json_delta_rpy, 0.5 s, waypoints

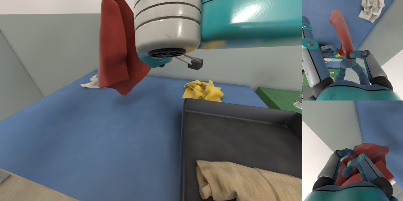R 501 78 194, 89 22 -39, -35 88 -31, 0, tips 0 -6 122, -18 0 79, 0 7 122, -101 0 103. L 491 190 340, 34 3 -94, 28 95 13, 0, tips 0 -1 117, 98 0 106, 0 -13 126, 17 0 79. Base. Head 11 35. Camera 163 18 277, 80 16 -58, 20 -98 0

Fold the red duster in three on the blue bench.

{"right": {"position": {"x": -6.7, "y": -5.0, "z": 23.9}, "rotation": {"roll": -10.7, "pitch": 6.3, "yaw": 5.8}, "thumb": {"thumb_x": 0.0, "thumb_y": 4.1, "thumb_z": -2.6}, "index": {"index_x": -0.1, "index_y": 0.0, "index_z": -0.3}, "middle": {"middle_x": 0.0, "middle_y": -4.0, "middle_z": -1.9}, "ring": {"ring_x": 0.1, "ring_y": 0.0, "ring_z": -0.3}}, "left": {"position": {"x": -1.8, "y": 21.7, "z": -2.2}, "rotation": {"roll": 5.4, "pitch": -0.3, "yaw": -13.7}, "thumb": {"thumb_x": 0.0, "thumb_y": -0.3, "thumb_z": -1.2}, "index": {"index_x": -0.5, "index_y": 0.0, "index_z": 0.6}, "middle": {"middle_x": 0.0, "middle_y": 3.4, "middle_z": -1.4}, "ring": {"ring_x": 0.1, "ring_y": 0.0, "ring_z": 0.5}}, "head": {"pan": -0.1, "tilt": 0.1}}
